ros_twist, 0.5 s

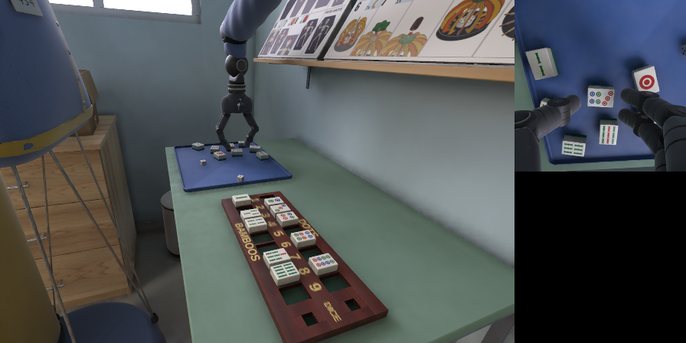R 583 246 854, 0 0 -100, -100 5 0, 51, tips 0 -38 177, 15 36 178, -15 36 178. Camera 405 -655 1141, 25 88 -40, 96 -26 3

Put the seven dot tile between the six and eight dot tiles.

twist: {linear: {x: 0.000, y: -0.002, z: -0.039}, angular: {x: 0.00, y: 0.00, z: 0.00}}
gripper: {position: 0.035}
thumb: {thumb_x: 0.000, thumb_y: 0.020, thumb_z: 0.000}
index: {index_x: 0.000, index_y: -0.015, index_z: 0.000}
middle: {middle_x: 0.000, middle_y: -0.016, middle_z: 0.000}
